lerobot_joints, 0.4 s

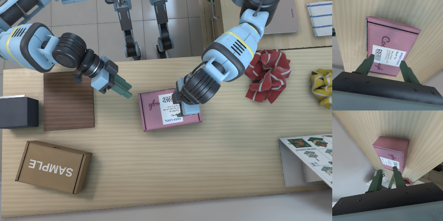R joints 134 53 -84 121 -93 56 -25, 522 -116 173, 50 55 -67, -82 4 -58, 30. L joints 138 17 -96 70 -67 85 -40, 593 46 128, 2 -22 -98, 100 -6 3, 72. Torso joints 363. Base. Camera 694 -34 860, -12 4 -99, 21 98 2
{"right_j1.pos": 133.7, "right_j2.pos": 53.5, "right_j3.pos": -83.6, "right_j4.pos": 121.3, "right_j5.pos": -93.5, "right_j6.pos": 56.0, "right_j7.pos": -24.7, "right_grip.pos": 27, "left_j1.pos": 138.5, "left_j2.pos": 16.7, "left_j3.pos": -95.9, "left_j4.pos": 70.0, "left_j5.pos": -66.7, "left_j6.pos": 84.8, "left_j7.pos": -40.2, "left_grip.pos": 65, "t1.pos": 362.8, "forward.pos": 0.0, "left.pos": 0.0, "turn_left.pos": 0.0}

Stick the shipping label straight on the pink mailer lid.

{"right_j1.pos": 133.7, "right_j2.pos": 53.5, "right_j3.pos": -83.6, "right_j4.pos": 121.3, "right_j5.pos": -93.5, "right_j6.pos": 56.0, "right_j7.pos": -24.6, "right_grip.pos": 27, "left_j1.pos": 142.3, "left_j2.pos": 28.2, "left_j3.pos": -94.0, "left_j4.pos": 72.1, "left_j5.pos": -62.7, "left_j6.pos": 91.9, "left_j7.pos": -46.7, "left_grip.pos": 72, "t1.pos": 362.9, "forward.pos": -0.1, "left.pos": 0.0, "turn_left.pos": 0.0}
